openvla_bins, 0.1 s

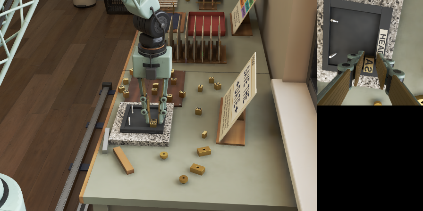R -15 34 1633, 2 86 52, 100 3 -9, 29. Base. Camera 923, -2 -86 -51

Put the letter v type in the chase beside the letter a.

127 122 124 128 128 128 43 128 128 128
